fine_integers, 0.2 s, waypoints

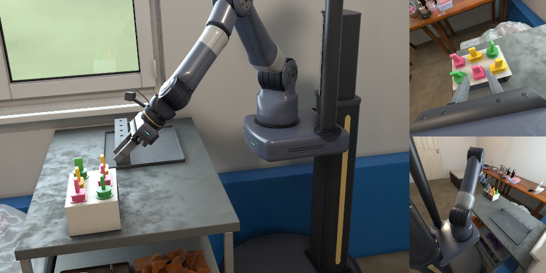R 623 310 176, 74 -1 -67, -1 -100 0, 41. Base. Camera 619 1528 683, -18 -91 -36, -98 21 -4
62309,30982,17560,28730,-176,12657,4070,0,0,0

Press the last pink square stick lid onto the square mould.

60767,30188,21707,28731,-197,12607,4070,7,-4,-1
